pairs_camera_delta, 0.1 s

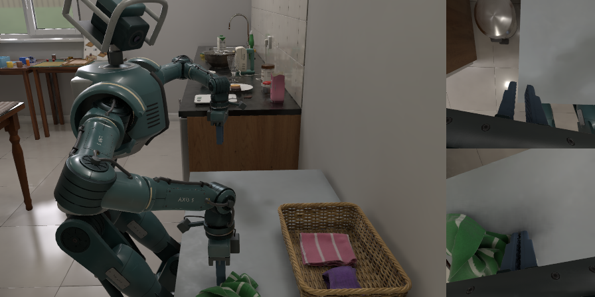R -5 308 937, 3 95 31, 3 -31 95, 3. L -12 -31 1497, 1 93 35, -17 35 -92, 16. Base. Camera 1395, -1 -93 -36

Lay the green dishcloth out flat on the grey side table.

R: position x=-1 y=+2 z=-2 rotation rx=-0.2 ry=-0.2 rz=+0.6 grip=+1 | L: position x=+0 y=+0 z=+0 | base forward=+0 left=+0 turn_left=+0.0
